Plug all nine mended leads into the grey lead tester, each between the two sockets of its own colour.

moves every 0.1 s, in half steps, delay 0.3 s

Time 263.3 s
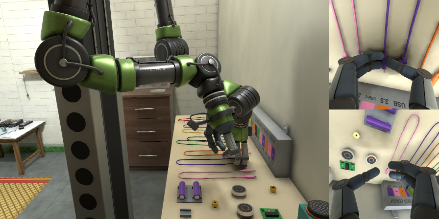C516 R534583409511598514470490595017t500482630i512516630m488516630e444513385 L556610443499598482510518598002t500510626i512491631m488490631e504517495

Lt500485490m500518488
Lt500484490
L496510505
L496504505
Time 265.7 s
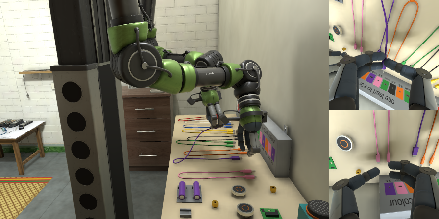C516 R558592426501600507502493600017t500482630i512516630m488516630e480518401 L540585465514594469490532594000t500509626i512494630m488492630e475514526

hold
R499504503
hold
hold
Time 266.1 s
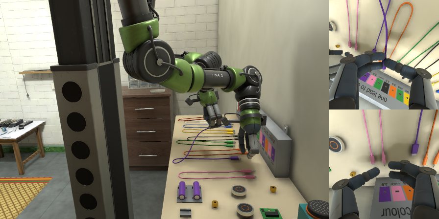C516 R559595430500600502506498600017t500482630i512516630m488516630e487517405 L539586468515595473484530594000t500509625i512494630m488492630e474513527

hold
R496508500
R491516500500502500500
R487530500
R484538499
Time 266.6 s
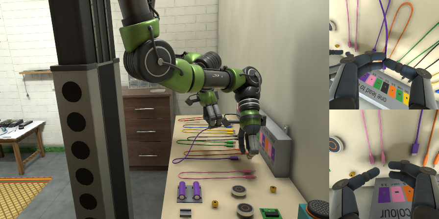C516 R559596430500600502506498600017t500482630i512516630m488516630e488517406 L539586468515595473484530594000t500509625i512494630m488492630e474513527

R486548499500502500500
R490552498
R493548499
R496542500
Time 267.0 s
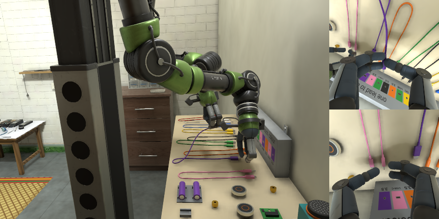C516 R558600430500600502507498600017t500482630i512516630m488516630e488516406 L539586468515595473484530594000t500509625i512494630m488492630e474513527

R497534499
R498526501
R497516499
hold
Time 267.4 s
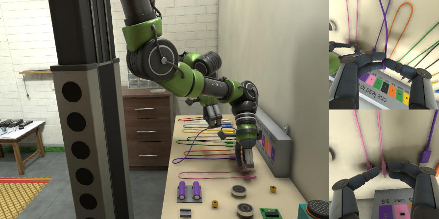C516 R557607430500600502507498600017t500482630i512516630m488516630e490516407 L539586468515595473484530594000t500509625i512494630m488492630e474513527

hold
hold
R498506501503500501500t500503501i500496500m500496500
R498508501506500499500i500495500m500495500
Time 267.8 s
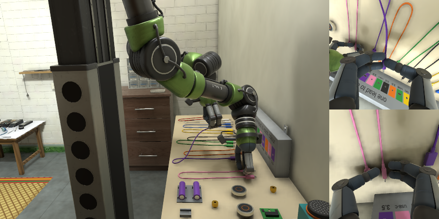C516 R557610430500600501508499600017t500483628i512516630m488516630e491516408 L539586468515595473484530594000t500509625i512494630m488492630e474513527

R497508499513500500500t500503501
R496510497521500498500t500503502i500495500m500495500
R496510497529500498500i500495500m500495500
R497512499530500498500t500502502i500495500m500495500
R497512499524500499500t500497502i500500499m500499500
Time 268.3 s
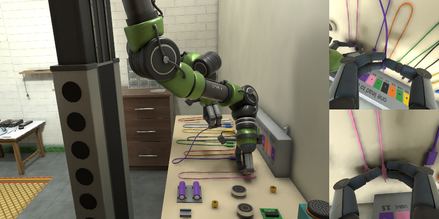C516 R557610430500600504508496600009t500486628i512513630m488513630e491516407 L539586468515595473484530594000t500509625i512494630m488492630e474513527

Rt500506498i500493496m500493496
Rt500513491i500486491m500486491
Rt500518487i500481488m500481488
Rt500515490i500484490m500483490
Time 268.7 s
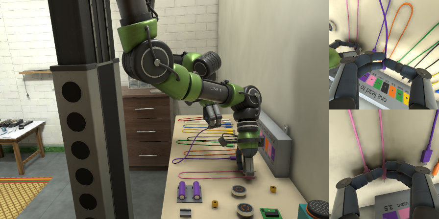C516 R557610430501598517508483598003t500490626i512510631m488510631e487517404 L539586468515595473484530594000t500509625i512494630m488492630e474513527

Rt500514491
Rm500483490
R495502498t500515490i500484490
R495496498
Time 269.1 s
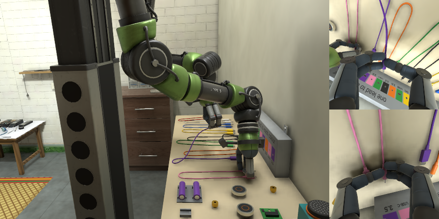C516 R557611430502598520507480598000t500492624i512508630m488510630e486517403 L539586468515595473484530594000t500509625i512494630m488492630e474513527

R495488498t500515489m500482489
R496482497498500501500
R497472499496500500500
R498462501491500500500t500517487i500484489m500482488
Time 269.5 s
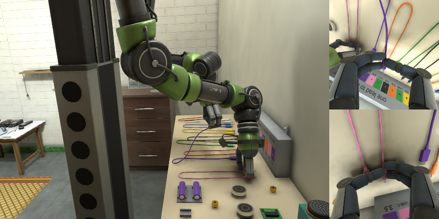C516 R557610430501598520507480598000t500492625i512507629m488509630e486517403 L539586468515595473484530594000t500509625i512494630m488492630e474513527

R493456499493500499500 L504490498500504500500
R486452496498500496500 L515480494498508501500
R476440488506500494500 L527472488496514502500
R466424479510500493500 L540474481496518502500
